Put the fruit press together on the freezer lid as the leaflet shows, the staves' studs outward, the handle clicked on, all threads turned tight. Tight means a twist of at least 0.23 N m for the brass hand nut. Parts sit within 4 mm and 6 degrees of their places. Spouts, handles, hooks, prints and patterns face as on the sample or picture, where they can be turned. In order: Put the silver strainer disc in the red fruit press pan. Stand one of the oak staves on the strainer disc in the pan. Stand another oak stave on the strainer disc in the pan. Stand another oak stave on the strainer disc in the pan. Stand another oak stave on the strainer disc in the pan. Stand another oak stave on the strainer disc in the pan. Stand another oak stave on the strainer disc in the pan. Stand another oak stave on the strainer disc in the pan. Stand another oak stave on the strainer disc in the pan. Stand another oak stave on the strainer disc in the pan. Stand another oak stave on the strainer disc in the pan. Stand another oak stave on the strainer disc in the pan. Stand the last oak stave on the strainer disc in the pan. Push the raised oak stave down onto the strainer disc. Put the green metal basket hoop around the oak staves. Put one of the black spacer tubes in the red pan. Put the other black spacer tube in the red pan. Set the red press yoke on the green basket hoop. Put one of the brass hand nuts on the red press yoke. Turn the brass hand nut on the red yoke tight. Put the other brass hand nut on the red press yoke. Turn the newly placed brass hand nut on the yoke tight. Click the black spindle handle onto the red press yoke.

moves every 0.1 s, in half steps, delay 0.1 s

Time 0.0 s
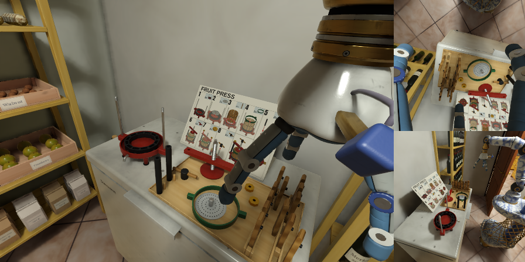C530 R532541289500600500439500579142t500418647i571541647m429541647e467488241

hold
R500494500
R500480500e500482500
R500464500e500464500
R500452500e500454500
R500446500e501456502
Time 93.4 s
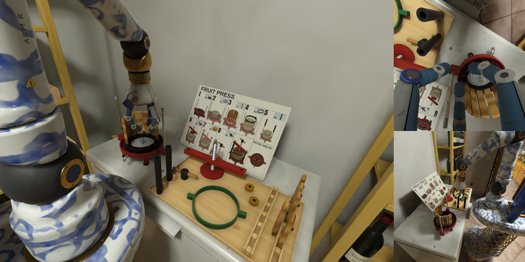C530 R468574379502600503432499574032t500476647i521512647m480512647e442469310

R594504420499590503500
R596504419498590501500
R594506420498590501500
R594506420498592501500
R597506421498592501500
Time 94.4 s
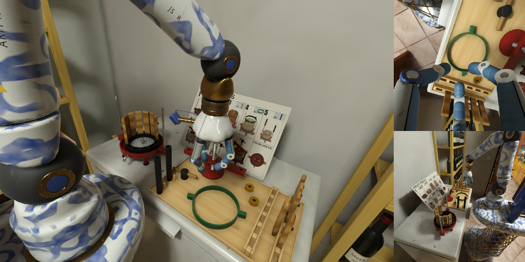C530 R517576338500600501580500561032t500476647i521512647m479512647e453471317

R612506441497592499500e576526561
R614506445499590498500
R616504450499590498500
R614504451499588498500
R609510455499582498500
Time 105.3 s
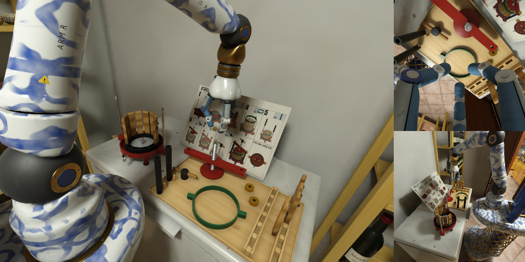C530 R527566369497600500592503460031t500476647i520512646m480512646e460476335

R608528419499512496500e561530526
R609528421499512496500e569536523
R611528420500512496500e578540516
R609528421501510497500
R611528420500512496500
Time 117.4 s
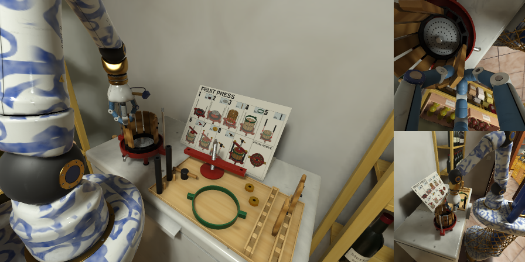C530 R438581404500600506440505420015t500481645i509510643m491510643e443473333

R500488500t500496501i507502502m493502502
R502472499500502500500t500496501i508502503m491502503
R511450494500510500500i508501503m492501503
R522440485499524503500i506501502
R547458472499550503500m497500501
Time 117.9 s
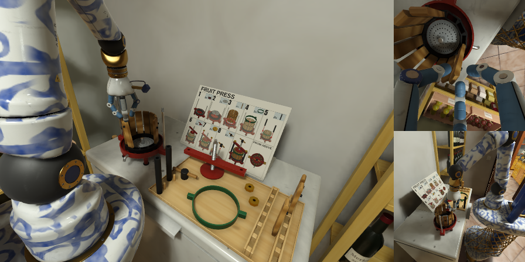C530 R440572403500600507433505426029t500477646i518512646m481511646e442471326

R571484456498574505500
R584500450498586505500
R587506446498590505500
R587508446497592503500
R587506448497592503500
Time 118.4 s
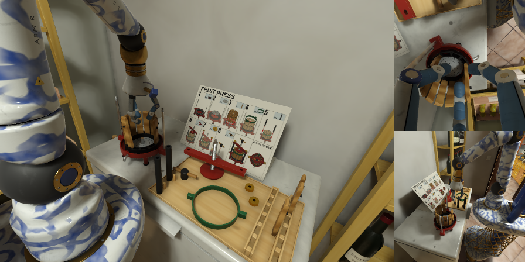C530 R461571390499600506400500492031t500477646i520512646m480512646e442470317

R587506448497590503500
R587506446497590503500
R587506446497592503500
R585506449496592501500
R585506449496590501500
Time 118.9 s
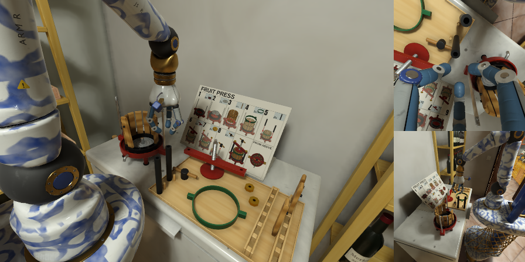C530 R484572376499600504428497569031t500477646i520512646m480511646e444470315

R587506448498590501500
R589506446498590501500
R587506448498590501500
R587508448499592503500
R585506449498590501500
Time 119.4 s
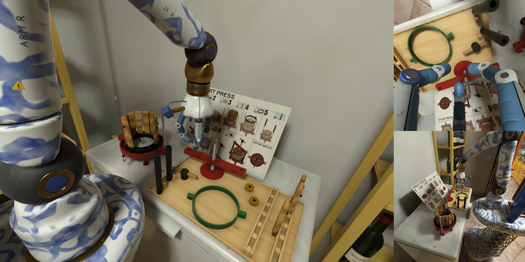C530 R508574361499600503504497600031t500477646i520512646m480511646e451471318

R585506447498590501500
R585506449498590501500
R587506448498592501500
R587506448498592501500
R585506447498590501500
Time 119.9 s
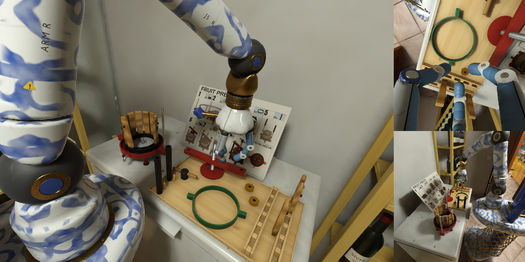C530 R530576347500600502577499564031t500477646i520512646m480511646e463474324

R587506448498590501500
R587506448497590499500e556530535
R585508449497590499500
R584506450497590499500
R582510450497586499500
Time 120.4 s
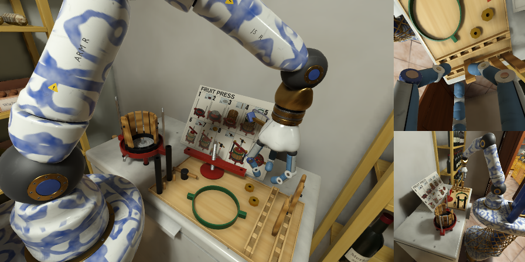C530 R553577333499600500599501485031t500477646i520512646m480511646e479483332

R566524460499570498500
R547540472499550498500
R524540485499526498500
R509532495
R502518499
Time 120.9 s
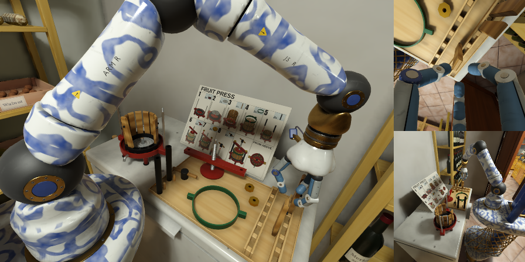C530 R564586326500600500586500448031t500477646i520512646m480511646e490491335

R500506500499500498500
hold
hold
R497514499500498500500
R497530497502496499500t500502500i498498500m502499500
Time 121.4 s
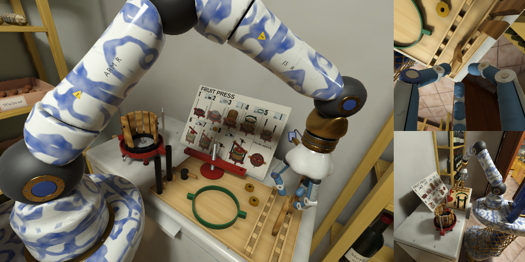C530 R564588326500600499586499449031t500477646i520512646m480511646e490491335

R499536498t500508500i493496500m507496500
R500532500500498500500t500511500i490494500m510494500
R498520501t500502500i498499499m502499499
R498508501t500505498i492495496m508495496
Rt500510494i487492492m513492492
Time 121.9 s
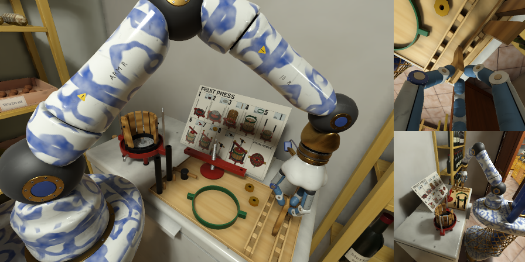C530 R564594326500600500587500450016t500483646i514509646m487508646e492493335

Rt500515492i483489490m517489490
Ri487491492m513491492
Rt500515493i491490494m509491494
Rm508490494
Ri493490495
R500496500i493489494m508489494
R500486500
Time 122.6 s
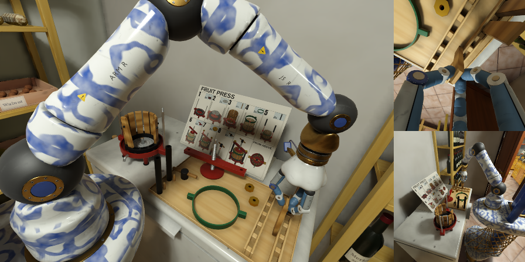C530 R564594326500600500587500450008t500485646i507507644m492507644e492493335

R500472500
R498446501t500514493i493489494m507488494
R491424505
R458420524501502502500t500515492i494489494m506488493
R422430544
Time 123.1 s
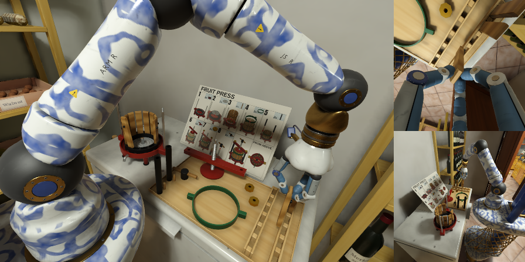C530 R560579328500600500586500450007t500484646i508506644m492506644e484487334

R398444559501504502500
R390456565501504504500i495489495m505488494
R384462567501504504500
R385464569501506504500i496488495
R385462569
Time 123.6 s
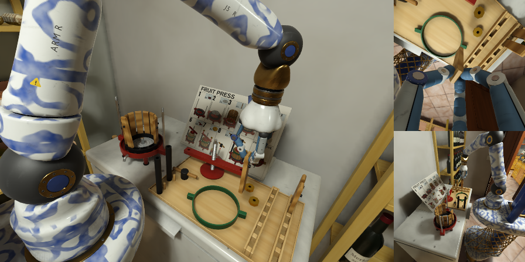C530 R532567345500600502584501446008t500484646i508506644m492506644e459473326

R386462566500504504500
R386462566501504504500t500516491i497489495m504488495
R387462568501506504500
R388462572501506504500
R389462575501504504500t500517491i498488496m503488495
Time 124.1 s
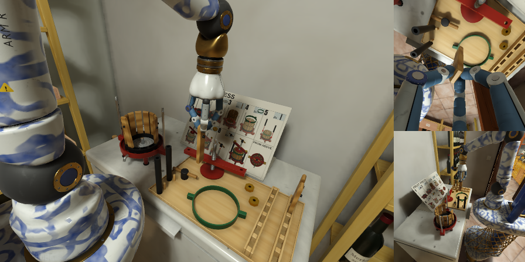C530 R502557363499600503582503443008t500484646i508505644m492505644e445469310

R393462580501504504500
R396462586501504504500
R401464590501504504500
R405464595501504504500
R414464601501504502500
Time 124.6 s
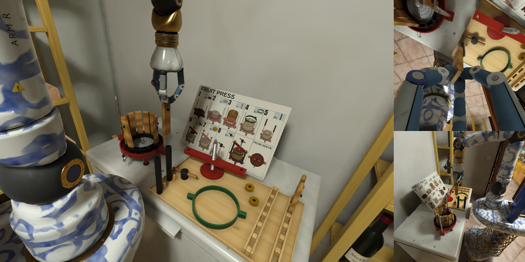C530 R476547386497600503580504440008t500484646i508505644m492505644e443469312

R421468602501504502500
R433488589501504502500
R449508568501504502500
R470522539
R489526515
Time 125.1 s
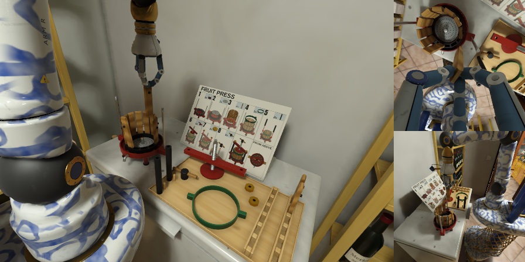C530 R461545406497600503578504437008t500484646i508505644m492505644e443471326

R499518503
hold
hold
Rt500518490m502488496
R500502500
R499514498
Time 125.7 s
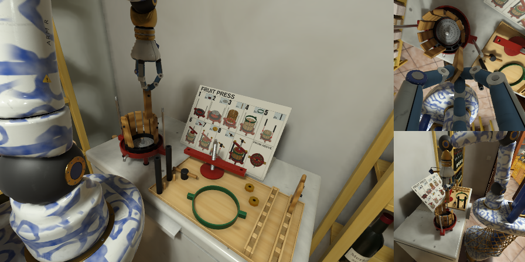C530 R461548407497600503578505437008t500484646i508505644m492505644e443471327

R499530498501502497500
R500556500
R500580500
R500594500
R500594500
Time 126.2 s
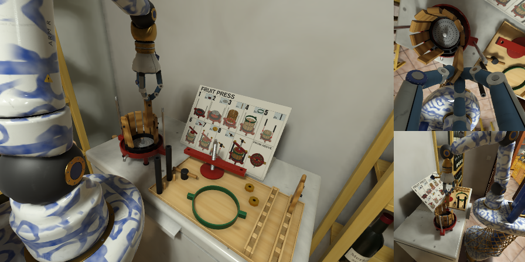C530 R461562407498600504577504437008t500484646i508505644m492505644e443472331

R500574500
R501554497e493506522
R501536497
R498526501
R500524500
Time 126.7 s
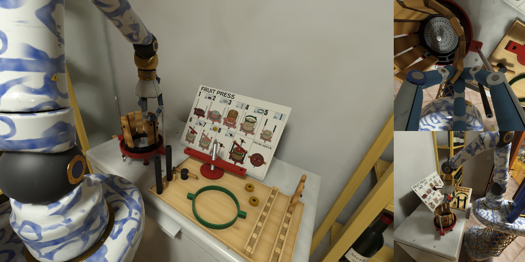C530 R460578406498600504577504437008t500484646i508505644m492505644e442474337

R500524500
R500524500
R500524500
R500514500
hold
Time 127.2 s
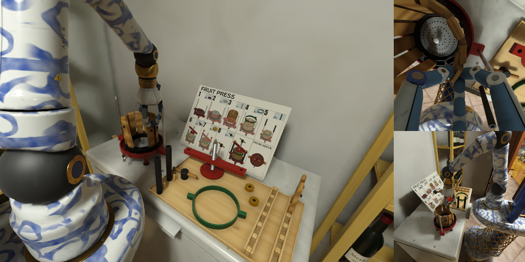C530 R461585406498600504577504437008t500484646i508505644m492505644e442475340

hold
Rt500514493i498492497m502491497
Rt500505498i500497499m501497499
R500498500t500499500i501500500m499500500
Rt500499500i501501500m499501500
Rt500499500i502501500m498501500
R500500500t500498499i503501500m497501500
Rt500497499i504501500m496501500
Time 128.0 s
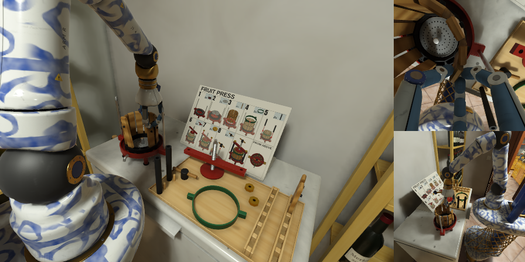C530 R460584406498600504577504437012t500481646i509507644m491507644e442475340

Rt500497499
R500498500t500498500i505502501m495502501
R500488500t500497501i507504502m493504502
R500474500t500498501i507504502m493504502
R499450498
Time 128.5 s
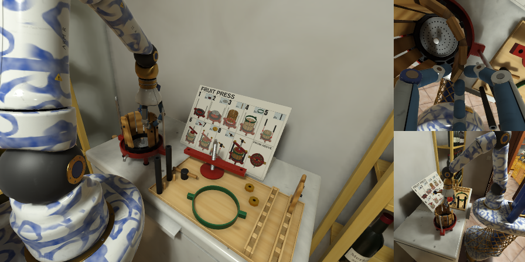C530 R460583407498600504577504437024t500477646i516510645m484510645e442475338

R502426499
R506402498500498500500m498501500
R512388493500492500500
R541402478499470498500i501500500m499500500
R571426463499444498500
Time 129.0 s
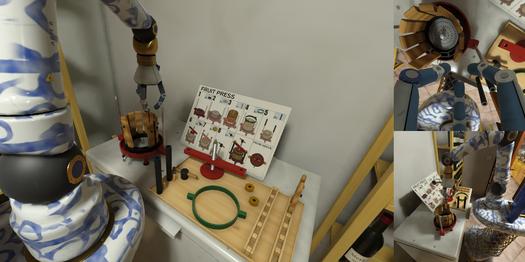C530 R462560405498600505580505441031t500476646i520512646m480512646e443471327

R596470449499426498500
R607506443500418496500
R611524442500414496500
R611528442500414496500
R613528443500412496500
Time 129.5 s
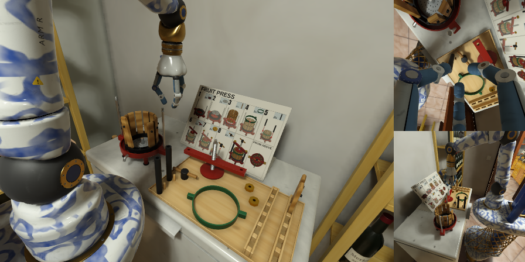C530 R489557391498600504600502506031t500476646i521512646m479512646e447471324

R612528441500412496500
R612526441500410496500
R611526442500412496500
R611528442500412496500
R611528443500412496500
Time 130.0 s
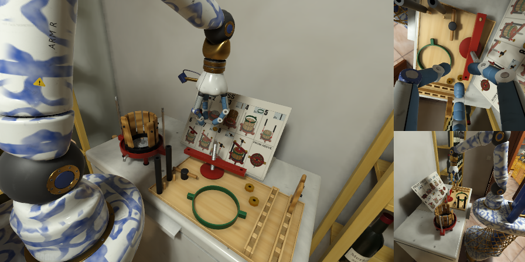C530 R518564375498600503565499576031t500476646i521512646m479512646e458474330

R612526441498412494500
R612526441500412494500
R612528441500412496500
R611528443499412496500
R613526443499412496500
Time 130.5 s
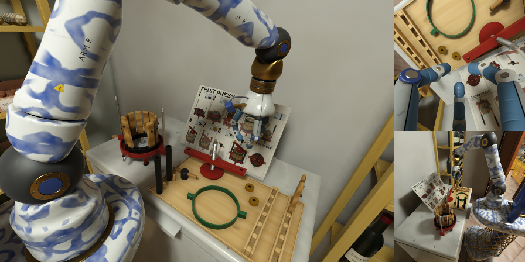C530 R548571359499600501491498600031t500476646i521512646m479512646e478483333

R611526443500414496500
R606526446501416497500
R593526452501424497500
R570538465500444496500
R545548479500464496500
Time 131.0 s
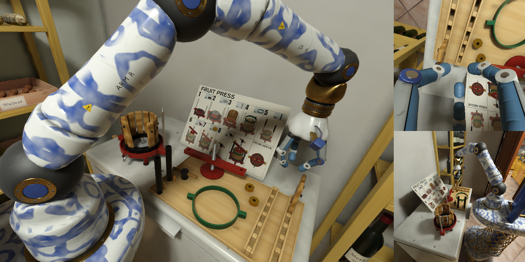C530 R575579345499600501426499568031t500476646i521512646m479512646e499497328

R522544492499480498500
R508532499
R501514502
hold
hold
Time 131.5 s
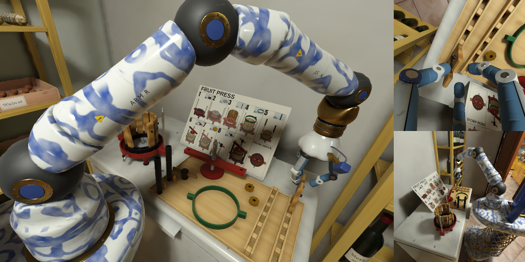C530 R579587343500600500419500558031t500476646i521512646m479512646e503501327

R501500502
R501502502
R498514501
R498526501t500503500i498499500m502499500
R498532501t500508500i494497500m506496500
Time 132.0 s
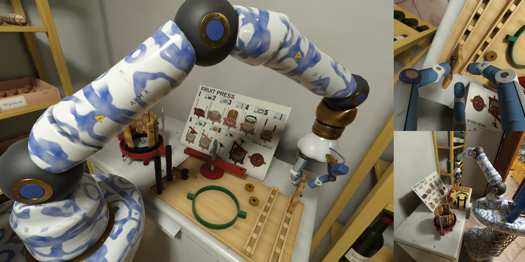C530 R579590343500600500419500558031t500477646i520512646m480512646e503502328

R500532500499500498500t500512500i490495500m510495500
R500520500t500510500i491495500m510495500
Rt500504498i495497498m505497498
Rt500507495i491493493m510493493
Rt500513492i484490489m516489489
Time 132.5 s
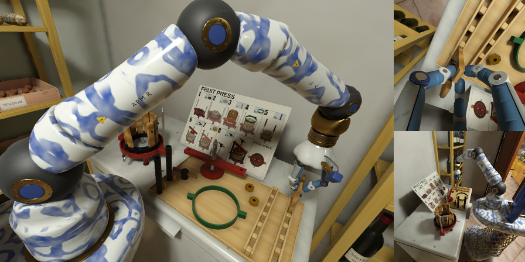C530 R579594343501600500419501558014t500485646i512508646m487508646e504502328

Rt500514492i486491490m515489489
Rt500515493i489491493m514489491
Ri493490495m511490493
Rt500510496i499493499m504492497
Ri499492498
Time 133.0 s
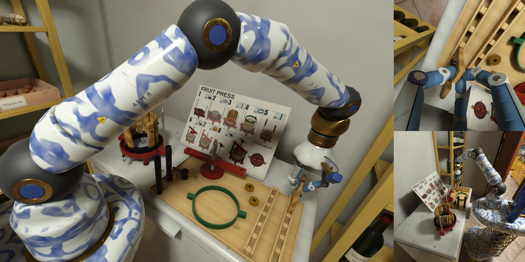C530 R579594343501600500419501558009t500485646i508507644m491508644e504502328

R500498500t500511495m504491496
R500488500m504491496
R499474498
R497448499
R491428504501502502500t500512493m503491496
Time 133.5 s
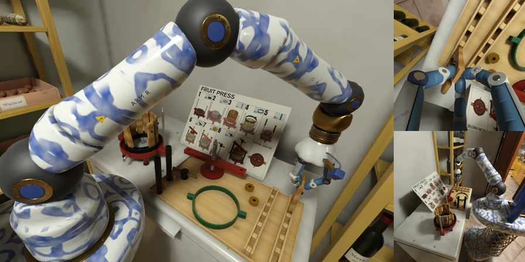C530 R579589343501600500419501558009t500485646i509507644m491507645e503500327

R460424519500510500500e454454509
R423436535500518500500t500514493i498492497m504490496e429436516
R395450546498524501500i499492498m503490496
R386464549499526503500t500516492i497490497m505489495
R380474551499528503500t500517491i496489495m507488493
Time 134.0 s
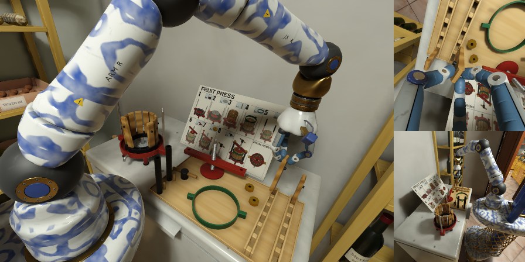C530 R559573352501600500429501571009t500485646i509507644m490507644e484485330

R379474554499528503500i495488495m507487493
R377472554499528503500t500516492
R380474551496528501500i496489495
R378474552496530501500
R379474554499530503500
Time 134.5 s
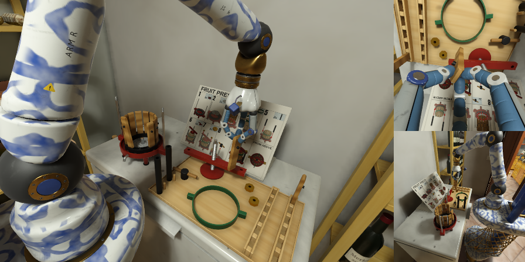C530 R527566366501600498450502587009t500484646i508506644m490506644e462474327

R379474554499528503500t500517491i497489495m506487494
R381474553499528503500
R379472554498528501500i498488496m505487494
R379472554498528501500
R379474554498528501500
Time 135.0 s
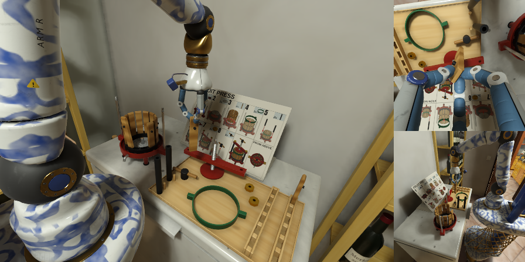C530 R496559380501600497474503596009t500484646i509506644m491506644e448470320

R381474553499530503500
R381474553499530503500
R379474554498528501500
R381474553500528500500
R385474552500528500500
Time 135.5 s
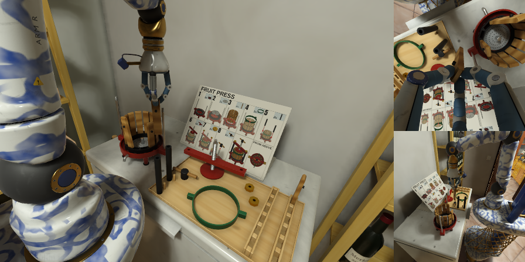C530 R464552394501600496500504600009t500484646i509506644m491506644e443470320

R401478543499524503500
R420482536499518503500
R444488527501512502500
R467494514500508500500
R486496507t500515492i500491498m503489496
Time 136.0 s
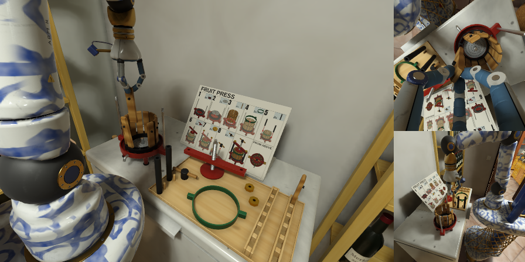C530 R445548402500600495515505599009t500484646i509506644m491506644e442471325

Rt500513494i502493499m501492498
R500500500501500502500
Rt500514492
R502502499t500516491
R503512501501500502500
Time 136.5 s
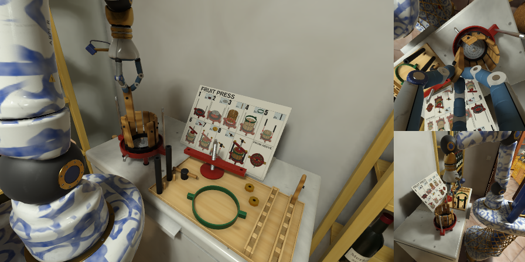C530 R445548403499600495515505599010t500484646i509506645m490506645e442471325

R504530500501500504500t500514493
R504558499
R500580500501500502500
R500594500t500516492i499491497m503490496
R500594500t500518490i497490496m505488494
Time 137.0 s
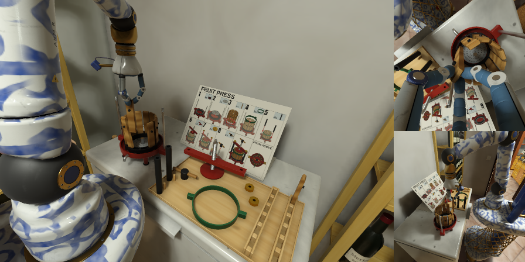C530 R445565403497600496515505599010t500484646i509506644m490506645e443472330

R500574500i496488495m506487493
R500552500
R500534500m505487494
R500524500t500515492i500490497m503489496
R500522500t500513494i502493499m501492498
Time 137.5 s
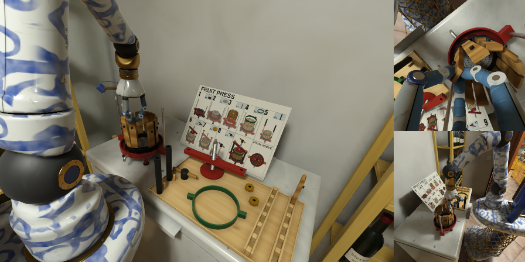C530 R445579403497600496515504599009t500484646i509506644m491506644e445474336

R500524500
R500526500t500513493
R500524500t500516491m501491497
R500514500
Rt500515492i501492498
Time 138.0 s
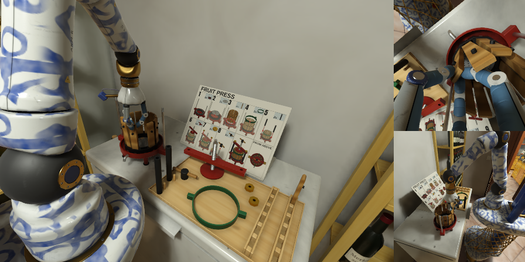C530 R445585403497600496515504599010t500485646i509506644m490506645e446475339

Rt500514493i500492498m502490497
Rt500513493i501492498m501491497
Rt500510495i500496499m502495498
Rt500503499i500498500m500498500
R500498500t500499500i501500500m499500500
Rt500499500i502500500m498500500
Rt500499499i502501500m498501500
Rt500499499i503501500m497501500
Rt500497499i504502500m496502500
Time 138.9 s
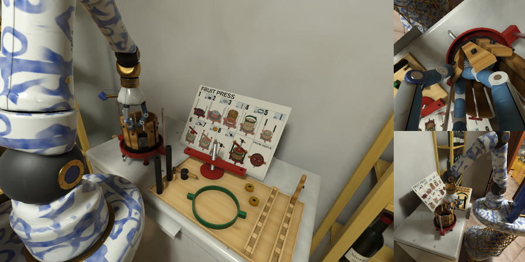C530 R445584403497600496515504599014t500481646i511508644m489508645e445475339

Rt500497500
Rt500498501i504502501m497502501
Ri504502502m496501502
R500498500t500498501i506502502m494502502
R499488498t500498500i505502501m495502501
